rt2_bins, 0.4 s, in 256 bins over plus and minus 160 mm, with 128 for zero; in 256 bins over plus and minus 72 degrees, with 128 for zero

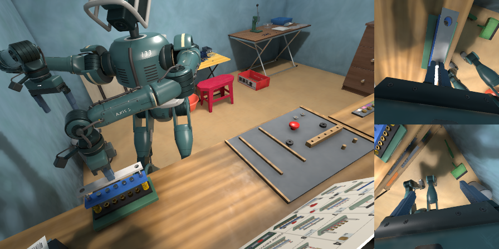R 329 -255 310, 0 0 -100, 0 -100 0, 110. L 536 -22 168, 0 0 -100, -86 -51 0, 9. Base. Camera 887 313 623, -79 -13 -60, -7 99 -13

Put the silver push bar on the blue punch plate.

0 128 128 128 128 128 128 0 128 129 122 128 128 128 255 128 128 128
